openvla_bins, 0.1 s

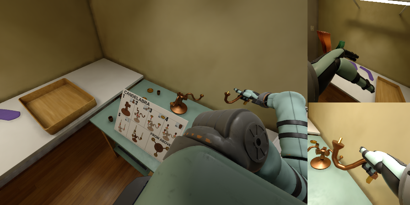R 427 -4 617, -32 46 83, 20 -82 54, 0, tips 45 84 65, 19 39 47, 4 38 45. L -506 62 79, -22 -33 92, 97 -1 23, 81, tips 13 10 103, 18 -89 104, 3 -89 105. Base. Head -54 45. Camera 730, 2 -70 -72

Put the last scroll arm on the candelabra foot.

135 116 144 128 142 145 0 128 128 128 128 128 128 128 128 128 128 128 128 128 128 128 255 128 128 128 128 128 128 128 128 128 128 128 128 128 128
